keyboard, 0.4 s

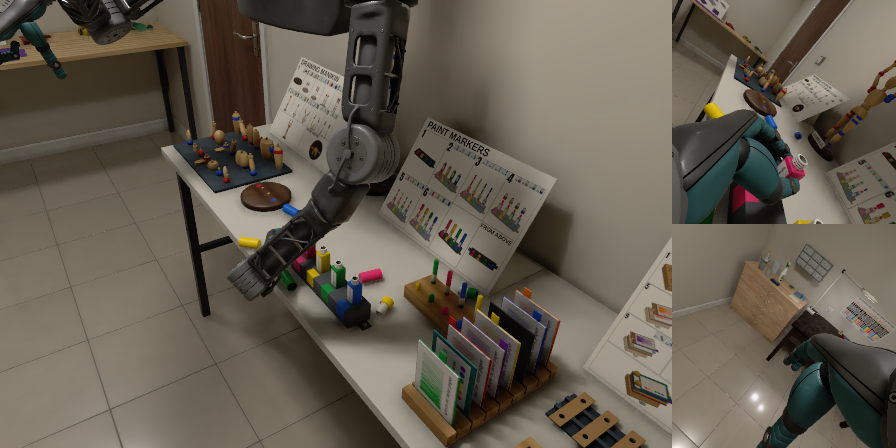R -537 283 889, 0 100 0, -73 0 -68, 96, tips 15 -12 123, 23 106 124, 6 106 125, -10 40 66. L -64 697 1004, 80 27 53, 56 -1 -83, 18, tips 18 -29 124, 23 -62 126, 6 -62 125, -10 -43 55. Base. Camera 1585, 1 54 84, 100 -1 0

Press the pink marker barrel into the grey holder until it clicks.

L> a2 f8 w2 x15
